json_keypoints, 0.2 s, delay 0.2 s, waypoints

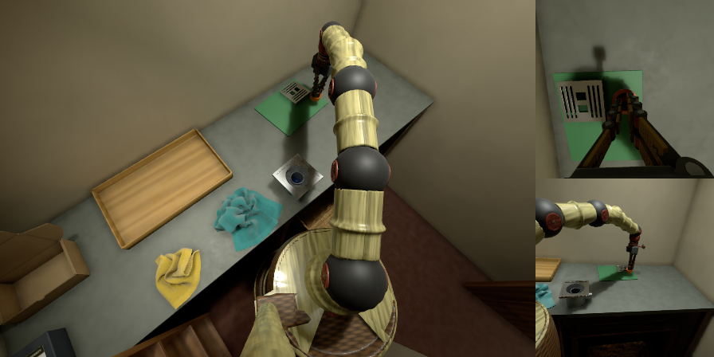R 857 -138 93, 1 0 -100, -78 -63 -1, 9. Base. Head -6 65. Camera 43 183 927, 41 -4 -91, -11 -99 0
{"arm": {"points": [855.9, -138.6, 212.9, 868.2, -129.2, 93.0, 845.7, -147.5, 92.7]}, "base": [0.0, 0.0, 0.000], "head": [-0.105, 1.133]}

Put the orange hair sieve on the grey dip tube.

{"arm": {"points": [807.2, -123.0, 222.8, 818.8, -114.7, 102.9, 797.8, -131.6, 102.8]}, "base": [0.6, 0.2, 0.000], "head": [-0.109, 1.130]}
